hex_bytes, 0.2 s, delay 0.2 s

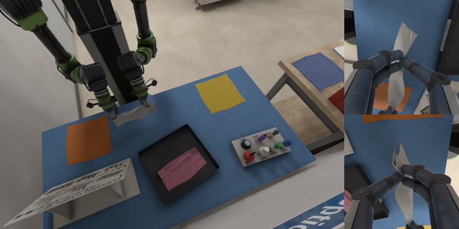R -307 725 393, 1 100 0, -33 1 94, 0, tips 0 -7 143, 12 7 145, -12 7 145. L -161 725 455, 0 100 0, 45 0 -89, 0, tips 0 6 143, 12 -6 145, -12 -7 146. Base. Camera 1738, -2 88 47, 100 3 0

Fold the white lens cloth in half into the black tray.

7F07D88107F2803800FF780080080080080080080080080080B82A81280F7FF800FFF800800800800800800800800800A0B8878B4
